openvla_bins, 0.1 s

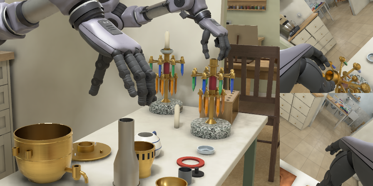R -34 0 791, -1 98 22, 88 11 -45, 96, tips 15 -12 123, 26 105 124, 5 106 125, -16 106 122, -40 102 103. L 269 -135 1576, 0 98 22, -79 -14 60, 37, tips 15 -21 124, 23 -73 125, 5 -73 125, -11 -40 66, -27 -38 60. Base. Camera 506, 1 -98 -22

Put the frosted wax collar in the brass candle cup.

128 128 128 128 128 128 255 128 128 128 128 128 128 128 128 128 128 128 128 128 128 128 124 128 119 128 130 128 138 128 131 128 128 125 128 128 125 128 128 128 128 128 128 128 128 128 128
